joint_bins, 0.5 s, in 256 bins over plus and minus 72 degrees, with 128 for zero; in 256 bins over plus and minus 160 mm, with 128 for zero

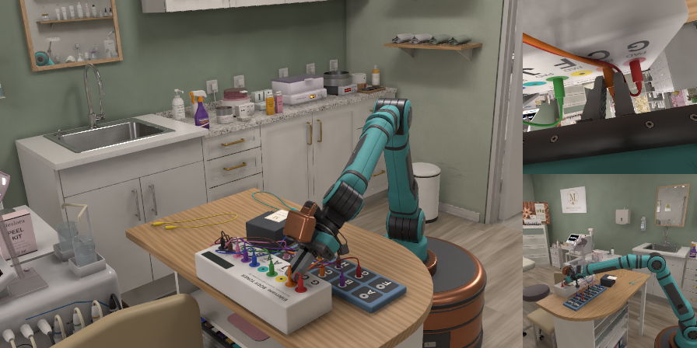R joints -20 25 80 -40 31 52, 1028 266 99, 79 -7 -61, 9 100 0, 12. Base. Camera 1858 1048 740, -65 -69 -32, -71 70 -6

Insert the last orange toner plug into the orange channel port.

128 126 129 129 129 127 62 128 128 128
